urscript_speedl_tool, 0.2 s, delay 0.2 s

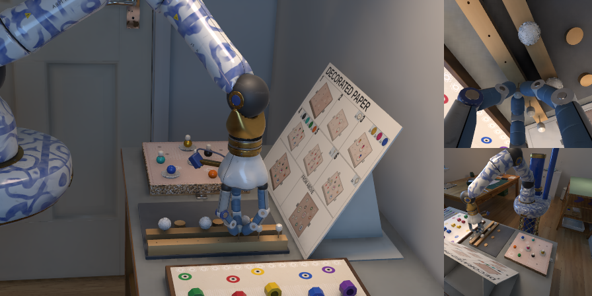R 64 637 1211, 0 100 0, 75 0 66, 8, tips 0 -12 146, 10 6 146, -11 6 146. Base. Camera 1474, 2 37 93, 100 -5 0

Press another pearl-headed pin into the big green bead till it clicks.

speedl(in_tool([0.000, 0.000, -0.048, 0.00, 0.00, 0.00]), a=5)
rq_move(255)
set_thumb([0.000, 0.000, 0.000])
set_index([0.000, 0.000, 0.000])
set_middle([0.000, 0.000, -0.005])
set_base([0.000, 0.000, 0.00])
